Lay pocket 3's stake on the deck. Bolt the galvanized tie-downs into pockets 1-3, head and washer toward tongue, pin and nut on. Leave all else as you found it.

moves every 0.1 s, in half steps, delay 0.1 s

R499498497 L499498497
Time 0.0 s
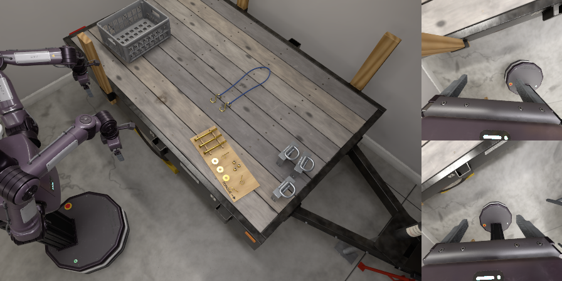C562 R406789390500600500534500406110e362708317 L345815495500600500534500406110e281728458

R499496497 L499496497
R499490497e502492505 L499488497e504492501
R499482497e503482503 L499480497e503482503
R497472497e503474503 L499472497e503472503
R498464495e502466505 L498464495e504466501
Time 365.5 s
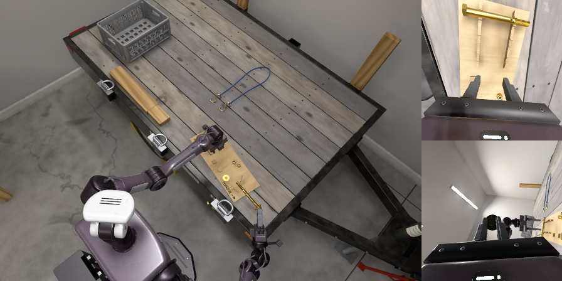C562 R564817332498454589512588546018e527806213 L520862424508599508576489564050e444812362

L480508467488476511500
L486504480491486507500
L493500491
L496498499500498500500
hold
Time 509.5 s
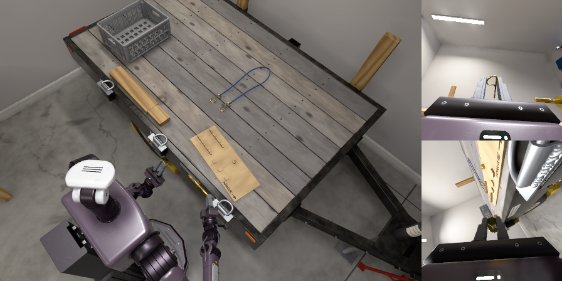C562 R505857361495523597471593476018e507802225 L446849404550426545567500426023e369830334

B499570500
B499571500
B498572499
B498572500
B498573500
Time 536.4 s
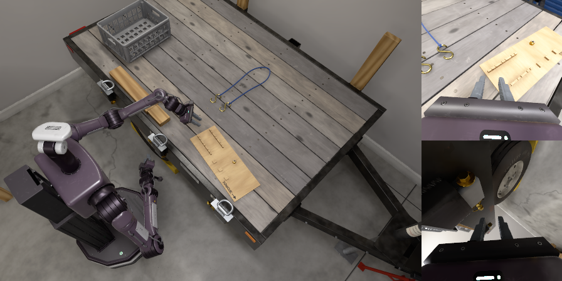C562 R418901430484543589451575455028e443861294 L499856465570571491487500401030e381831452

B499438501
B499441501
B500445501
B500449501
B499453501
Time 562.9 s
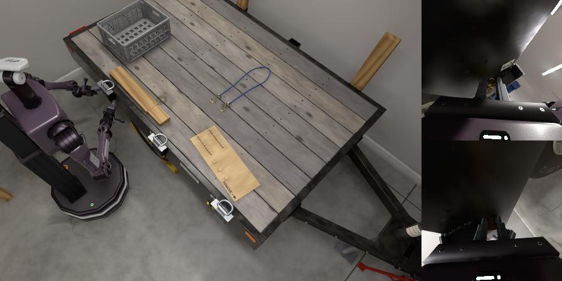C562 R349906538500529596470591472018e360874397 L322905567591460486458418462018e243858530

hold
L496498501500500500500
L500500500
R501498498504500499500 L503500499495496502500
R501498498511500491500e504500501 L505500498482490511500
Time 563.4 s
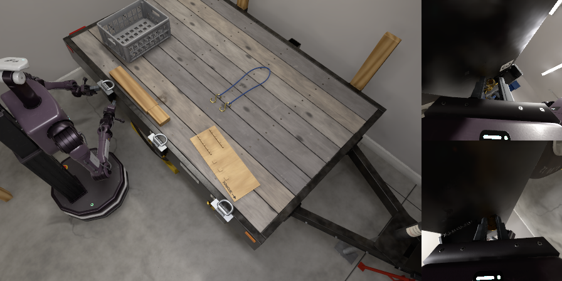C562 R349906538499530595470591471018e360874397 L321905568590459486457418462029e243858530

R501496498517500483500 L508500494472486520500
R499496497519500481500 L506500494469484523500e453528405
R499496497519500481500 L502500494469482523500e455526391
R499496497521500478500 L501500498467480527500
R500496500526500473500 L503500499463476534500e479518372
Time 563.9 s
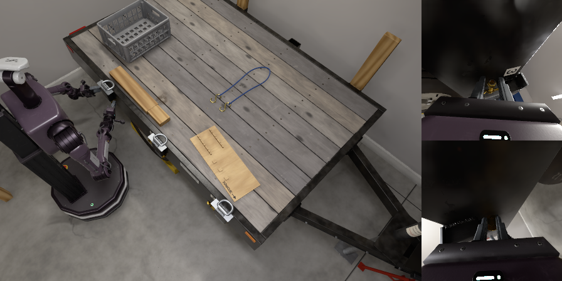C562 R349906537503516599484598485018e360874397 L323905567596474507476405479029e233864510

R500496500529500470500 L501502498460470541500
R501496498529500470500 L499504497461468546500
R499496497529500470500 L499504496462470548500
R499496497530500468500 L501502496465470551500
R500496500528500469500 L499500497470472549500
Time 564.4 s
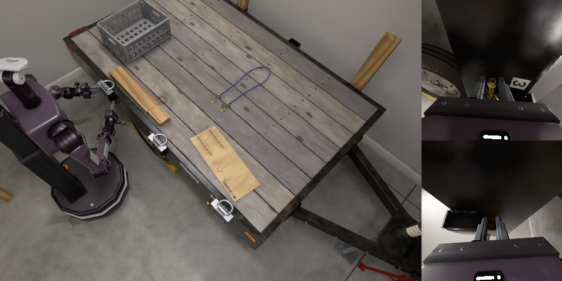C562 R349905537503488599513599511018e358875402 L323906567592521534516403515029e231866478

R500498500523500476500 L498500495477478543500
R498496499519500483500 L499500496483484532500
R499496497 L499500496492492516500
hold
hold
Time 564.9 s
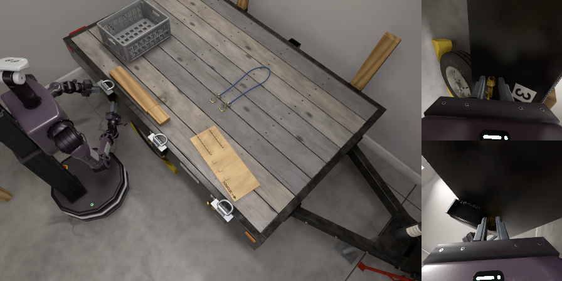C562 R349905538499470595532590529018e356875410 L323906566571556542542418539029e232866474

R499498497502498501500 L501498498500500500500
hold
R500496500502500501500
hold
R501496498
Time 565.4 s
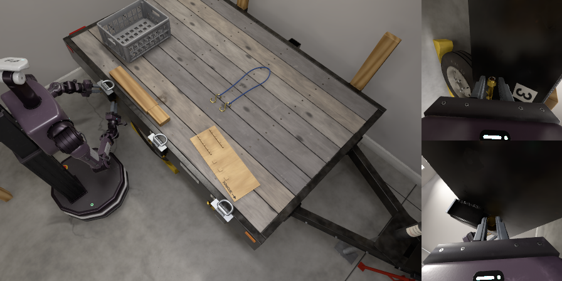C562 R349905538499470595532590529018e356875410 L323906566571557542542418539029e232866474

hold
R501496498
hold
hold
L500498500500500500471
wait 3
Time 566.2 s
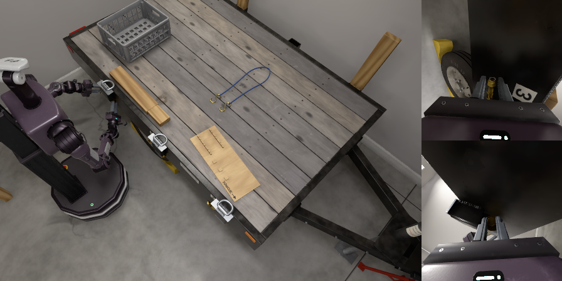C562 R349905538499470595532590529018e356875410 L323906567571557542542418539020e232866474

hold
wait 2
R501498498495500509500 L501498496510500491500
R501498498485500518500 L503498497523500476500
R501498498477500528500e513498469 L503496497535500461500
R498498499470500536500 L501492498545500450500
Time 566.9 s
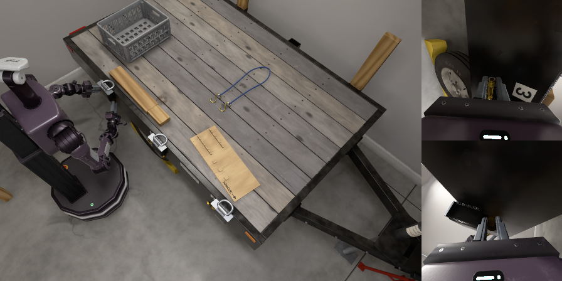C562 R349905538500476597526594523018e357875407 L323906567576547546535412532018e233865470

R498498499467500539500 L501492498551500446500
R501498498467500541500 L503492497551500444500
R501500498468500542500 L503494497551500444500
R500500500469500540500e508496488 L501492496551500446500
R498498499473500535500 L499492497544500452500
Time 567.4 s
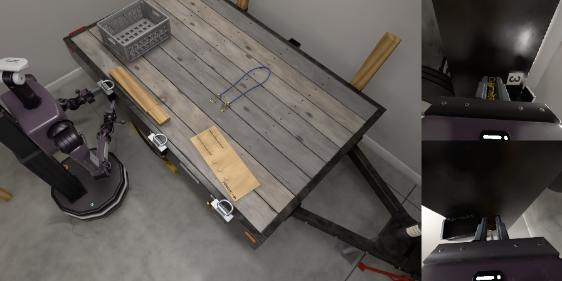C562 R349905538503510599490599490018e360874397 L323905566583480553485402487018e240870473

R498498499477500528500 L499492497535502461500
R501498498487500519500 L499494497521502476500
L501494498508500490500
hold
L499496497
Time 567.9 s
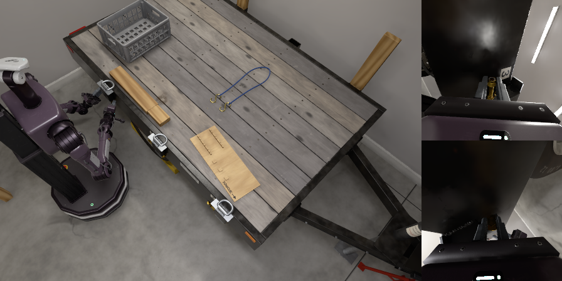C562 R349906538499529596470591472018e361874397 L323905566571444542459418461018e247873492

hold
hold
hold
R501500498
hold
hold
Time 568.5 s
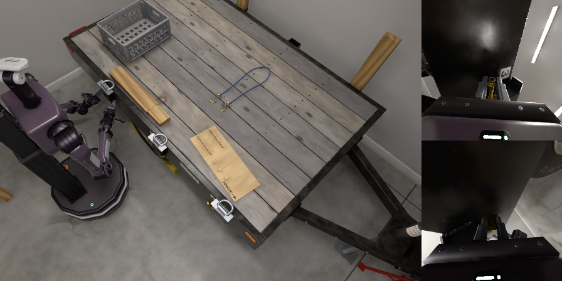C562 R349906538499529596470591472018e361874397 L323904566571444542459418461018e247873492

L501498498499502497511
hold
hold
L499496497
hold
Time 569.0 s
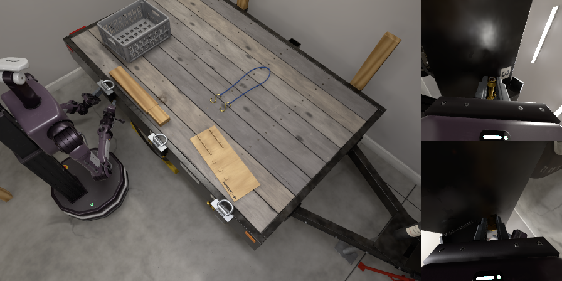C562 R349906538499529596470591472018e361874397 L323905566571444542458418461024e247873492

hold
hold
R500498500506500494500 L503498499492500510500
R500496500517500483500 L503500499479500524500
R501496498526502473500 L501502498465500539500
R501496498533502467500e496502511 L501502498455500550500e465476399
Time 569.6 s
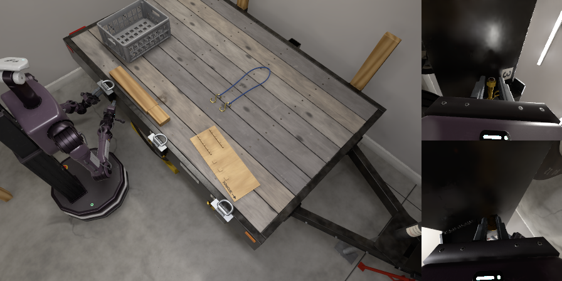C562 R349906538501523597476594478018e361874397 L323905566576454546465412469029e245873485

R498496499535500461500 L498502499451500555500
R500496500537498460500 L498504499449500556500
R500498500537500462500 L501504498449500556500
R500496500535500461500 L501504498449502554500
R499496497529500466500 L499504497456502548500
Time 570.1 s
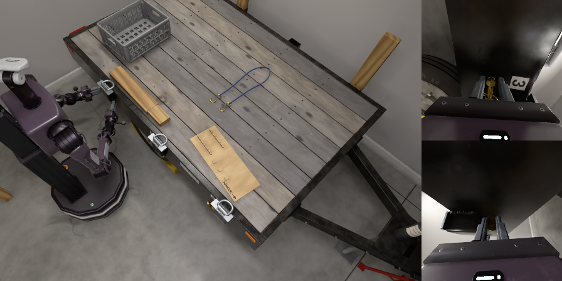C562 R349905538503488599511599511018e358875403 L323906566583520552515402514029e236866465

R499496497524500472500 L499502497465500541500
R498498499517500483500 L497502497478500526500
hold
R501498498 L499498497499500502500
L501498498
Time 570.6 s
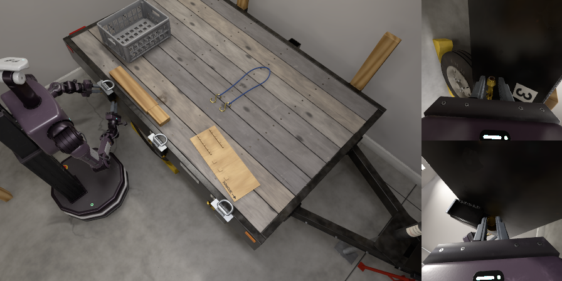C562 R349905538498469595532590530018e356875410 L323906566571557541542418539029e233866473

hold
hold
L501498498500500500471
hold
hold
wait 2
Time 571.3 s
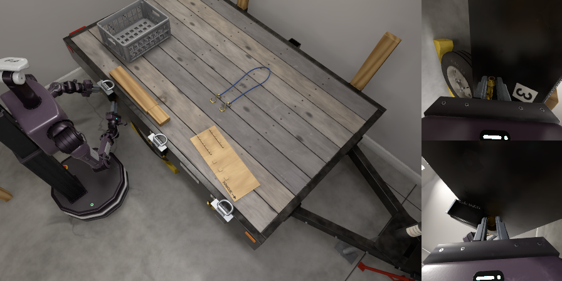C562 R349905538498470595532590529018e356875410 L323906566571557541542418540019e233866473

hold
R501498498497500501500 L500498500506500496500
R501498498490500511500 L500496500517500483500
R499500497479500522500 L501496498528500469500
R501498498472502533500e512498464 L503494499540500457500
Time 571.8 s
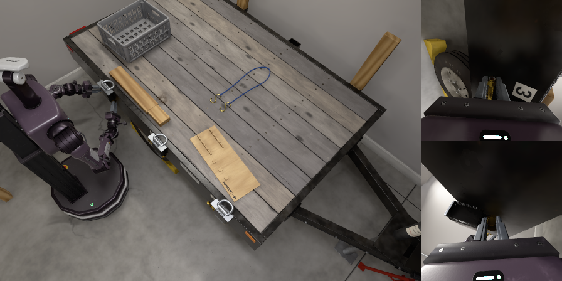C562 R349905538500476597526594523018e357875408 L323906566576546546534412532018e233866470

R501500498468502538500 L501494498548500447500
R501500498469500540500 L501494498551498444500
R501500498468500542500 L501492498551500444500
R501498498467500541500 L501492498549500445500
R501498498470500538500 L501492498546500448500
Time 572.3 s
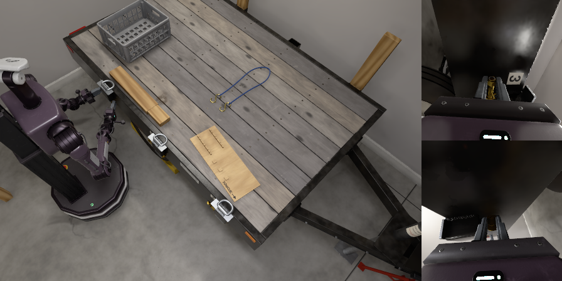C562 R349906538503510599491599490018e360874398 L323905566583480552485402486018e240869471

R499500497476500532500 L499492497540500457500
R498500499483500524500e510498501 L497492497528500467500
R501498498491500514500 L497494497515500482500
hold
hold
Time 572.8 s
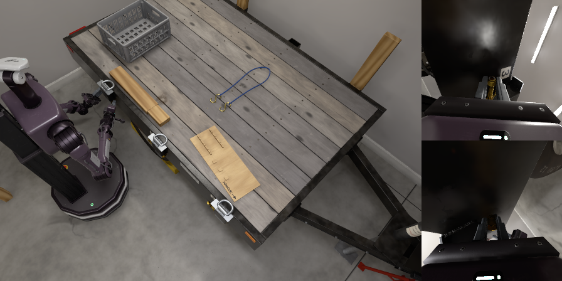C562 R349906538499529596470591472018e362874397 L323905566571444542458418461018e247873492

R501498498
hold
L500496500498502499511
hold
L499496497499500497500
hold
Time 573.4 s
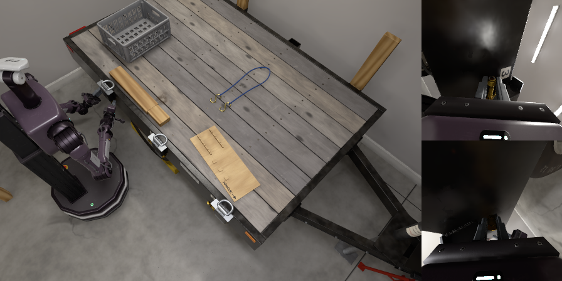C562 R349906538499529596470591472018e362874397 L323904566571444542458418461026e247873492

hold
hold
R501498498503500497500 L500500500496500505500
R500496500513500488500 L503500499486500516500
R500496500522500478500 L503500497472502531500
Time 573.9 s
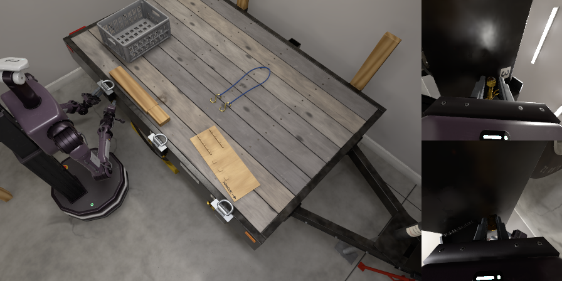C562 R349906538500528596471592473018e362874397 L323904566572445543459417463029e247873491

R501496498529500470500 L501502498459502545500e467480400
R499496497534500463500 L498504499452500553500
R498496499537500462500 L498504499451500555500
R500496500537500462500 L500502500451500557500
R500496500537500462500 L501504498449500556500
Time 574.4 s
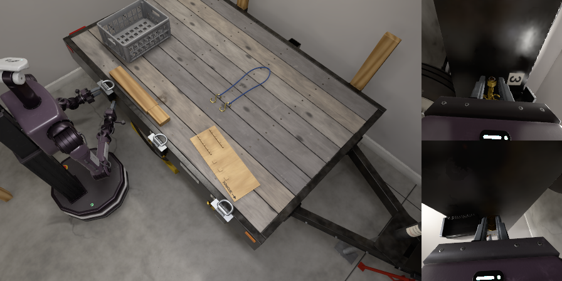C562 R349905538504500600500600500018e359874400 L323905566585498553498400499029e240868467

R500496500534500463500 L499504497452500553500
R498496499528500469500 L499502497461500546500
R498496499521502478500 L497502497472500533500
R499496497510502489500 L499502497486500516500
hold
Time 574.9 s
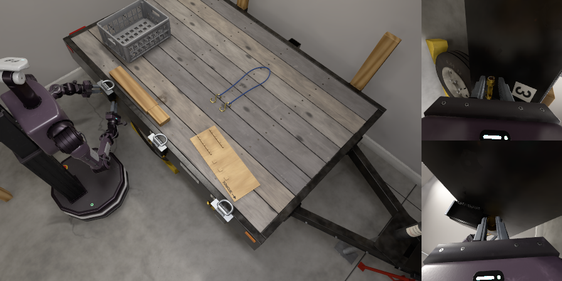C562 R349905538499471596531591528018e356875409 L323906566572554543540416538029e235866471

R501498498
hold
hold
L501498498500500500471
hold
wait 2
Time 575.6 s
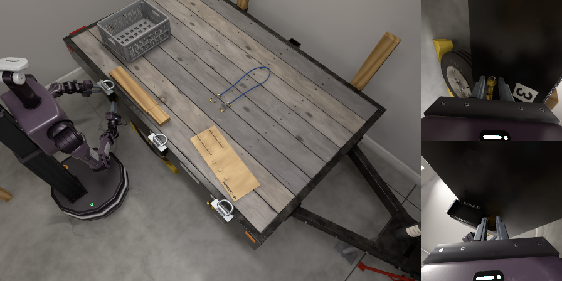C562 R349905538499470595532590529018e356875410 L323906566571556542542418539029e235867472

hold
hold
hold
hold
R501498498499500504500 L499498497503500497500
R501498498490500511500 L501496498516500484500
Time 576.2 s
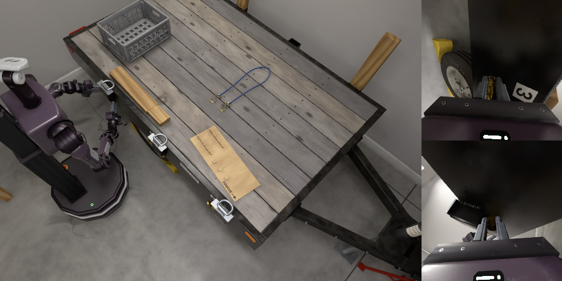C562 R349905538499470595532590529018e356875410 L323906566571556542542418539018e235867472

R501498498481500523500e516500472 L503496499528502467500
R501500498474500533500 L503496499541502455500
R501500498468500538500 L500494500547500449500
R501500498467500539500 L501494498549498445500
R501498498467502541500 L501492498551500444500
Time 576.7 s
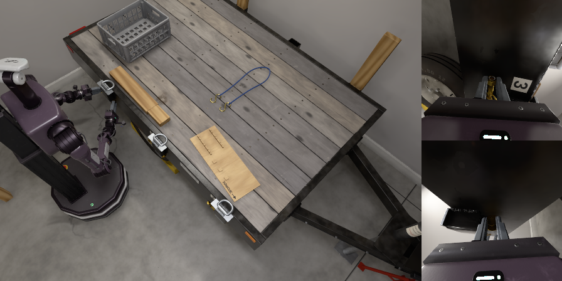C562 R349905538503492600510599507018e360875402 L323906566584516552512401511018e238867465

R501500498467502541500 L501492498551500446500
R501500498470500538500e510494491 L501492498546500448500
R499498497476500532500 L499492497539500454500
R499498497483500524500 L497492497528500467500
R499498497494500513500 L497494497514500484500
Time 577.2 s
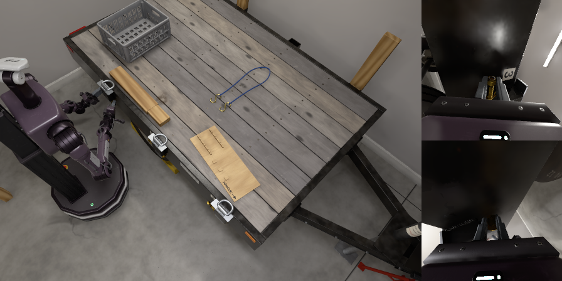C562 R349906538501525597475594476018e361874397 L324905566575452545464413467018e246873487

R501498498499500504500
hold
R501498498502500501500
hold
hold
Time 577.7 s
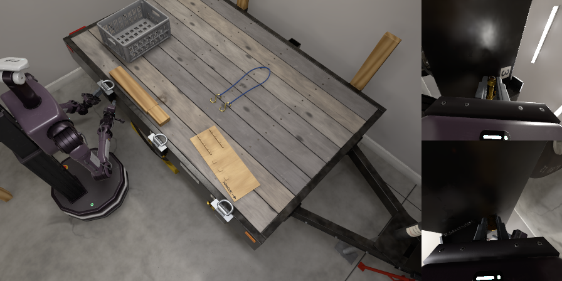C562 R349906538499529596470591472018e361874397 L323905566572444542459418461018e247873492

L498496499499500497511
hold
hold
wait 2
L501498498
R501498498503500497500 L501500498497500503500
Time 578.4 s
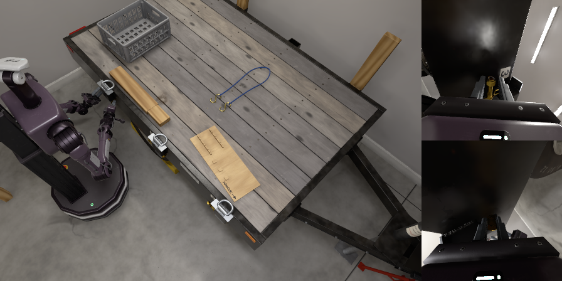C562 R349906538500529596470591472018e361874397 L323904566571444542458418462029e248873492

R501496498512500489500 L503500499486500516500
R501496498521500478500 L503500497472502533500
R500496500530500468500 L501502496459502545500e469482394
R498496499536500464500 L501504498452500553500
R500496500537500462500 L498504499451500555500
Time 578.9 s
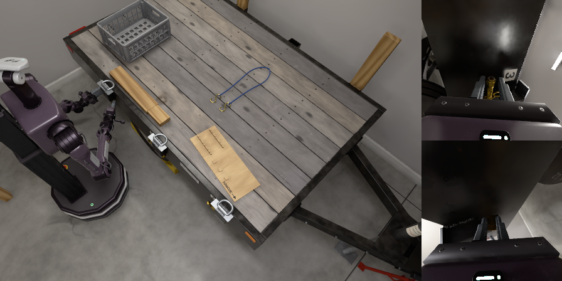C562 R349906538503514599485598486018e360874397 L324905566581471550478405480029e243871476

R500496500535500461500 L498504499451500555500
R500496500537500462500e497502539 L500504500449500556500
R499496497534500463500 L501504498452500553500
R499496497528500469500 L499502497461500546500
R498496499521500478500 L497502497471500534500
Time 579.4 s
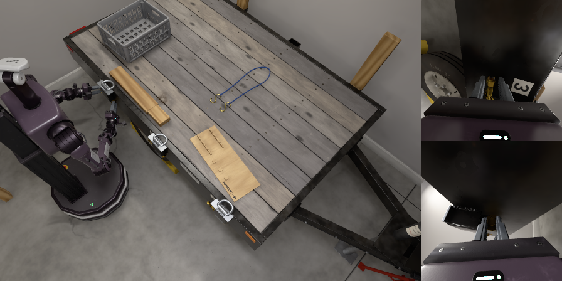C562 R349905538501479598522595520018e358875406 L324906566579539548529408527029e237866466

R498496499510500489500 L497500497485500518500
R501496498503500497500
L501498498
R501498498
hold
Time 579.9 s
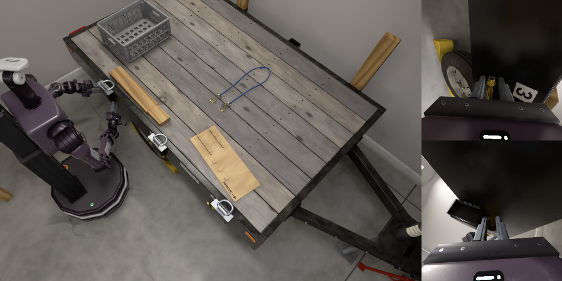C562 R349905538499470595533590529018e357875410 L323906566571557542542418539029e236867471

L501498498500500500471
hold
hold
hold
R499498497502500501500
hold
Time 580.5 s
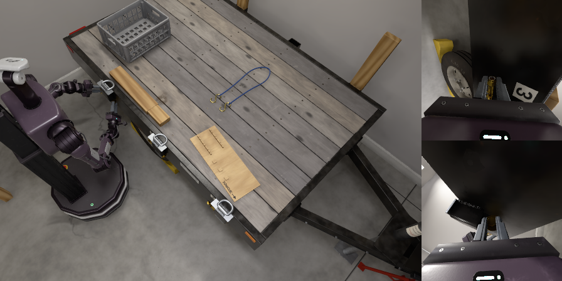C562 R349905538499470595532590529018e357875410 L323906566571557541542418539018e236867472

R501496498499500504500 L501498498504500495500
R501498498489500513500 L501498498517500483500
R501498498481500523500 L501496498528500467500
R501498498474500533500 L503494499541500455500
R501498498470500538500 L503494499548500447500
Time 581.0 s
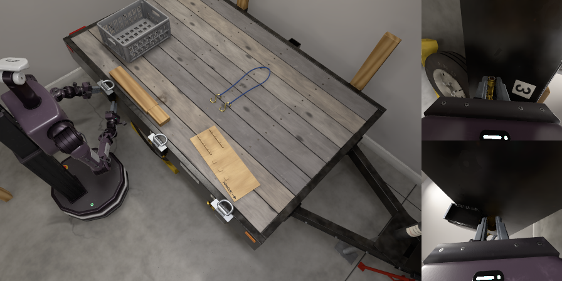C562 R349905538502481598521596518018e358875406 L323906566579536549527407525018e237866466

R499500497469500540500e513496469 L501494498551500446500
R498500499468500542500 L501492498551500446500
R500498500468500542500 L501492498549500445500
R501498498470500538500 L501492496546500446500
R501498498474500531500 L499492497539500456500
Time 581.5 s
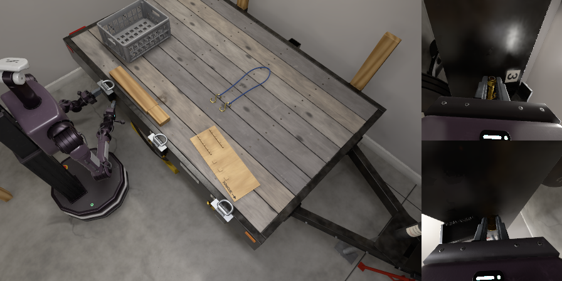C562 R349906538503517599483597484018e361874398 L324905566580467550475406478018e243871475

R498500499483500524500 L497492497528500467500
R499498497494500513500 L497494497515500482500
R501498496499500504500 L499494497
hold
R501498498
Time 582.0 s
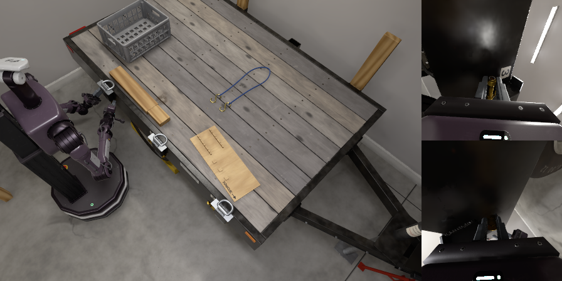C562 R349906538499529596470591473018e361874397 L323905566571444542458418461018e248874492

hold
L500496500500500500511
hold
L499498497499502497500
hold
hold
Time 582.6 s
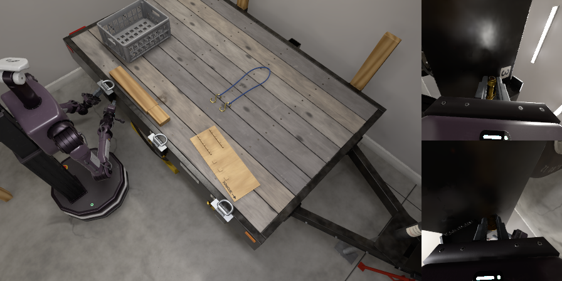C562 R349906538500529596470591473018e361874397 L323904566571444542458418462029e248874492

L501498498500500500500
R501498498503500497500 L503498499496500505500
R501496498512500489500 L503500499484500516500
R501496498520500479500 L503500499472500531500
R498496499529500470500 L501502498461500546500e474480393
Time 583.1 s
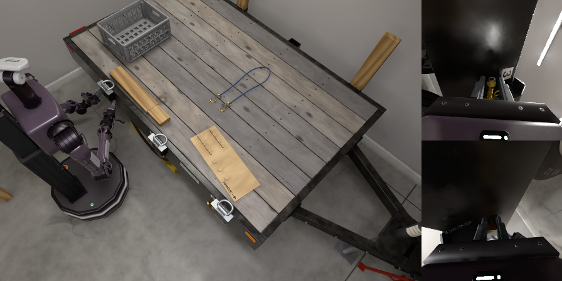C562 R349906538501523597476594478018e361874397 L324905566576454546465412469029e247873488

R498496499534500463500 L499504497452500553500
R500496500537500460500 L498504499449500556500
R500496500537500460500e498502531 L498504499451500557500
R500496500537500462500 L501504498451500555500
R501496498534500463500 L501502498452502553500
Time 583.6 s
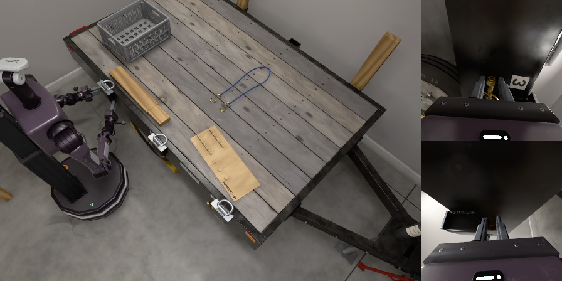C562 R349905538503489599512599511018e359875402 L324906566583519552514402514029e241867464

R499496497528500469500 L499502497459502545500
R498496499521500478500 L497502497471500534500
R498498499510500489500 L499502497485500518500
hold
hold
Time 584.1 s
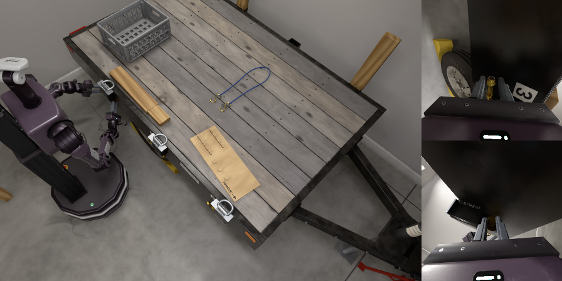C562 R349905538499470595532590529018e357875410 L323906566571557541542418539029e237868471

hold
hold
hold
R499498496 L499500497
hold
hold
L501498498500500500471
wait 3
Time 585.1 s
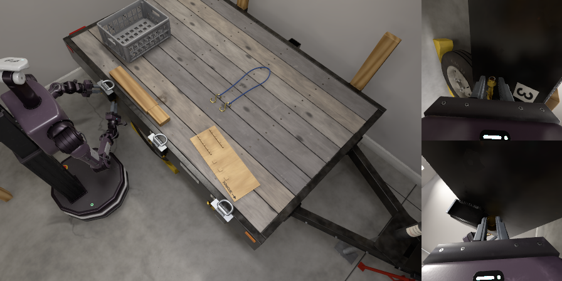C562 R349905538499470595532590529018e357875410 L323907566571557541542418539029e237868471

hold
hold
hold
R501498498494500506500 L501498498510500489500
R499500497486500516500 L501496498524500474500
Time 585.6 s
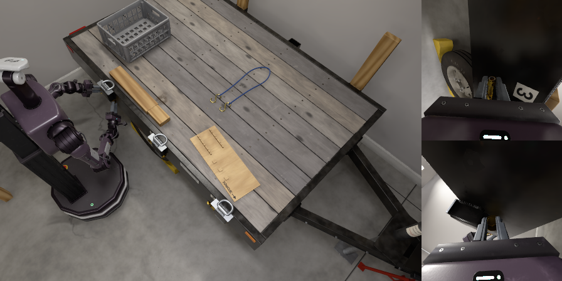C562 R349905538499470595532590529018e357875410 L323907566571557541542418539018e237868471

R499500497476500528500 L501496496535500461500
R501500498468500538500 L503494499544500452500
R501500498467500539500e514496467 L503494499548500447500
R501500498467500539500 L503494497551500446500
R500500500467500541500 L501492496551500444500
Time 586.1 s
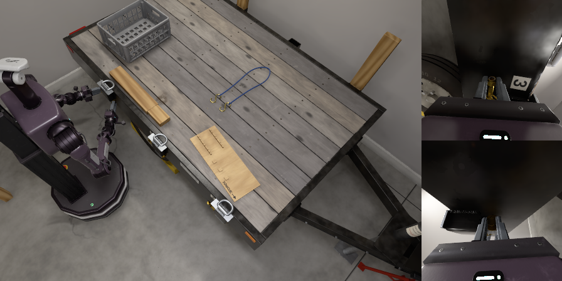C562 R349905538504496600506600504018e360874401 L324906566584509553507400506018e241867465

R498500499467500541500 L501492496549500445500
R499500497470500536500 L499494496542500451500
R498500499477500528500 L499494497535500461500
R498498499488500517500e508498503 L499494497521500476500
hold
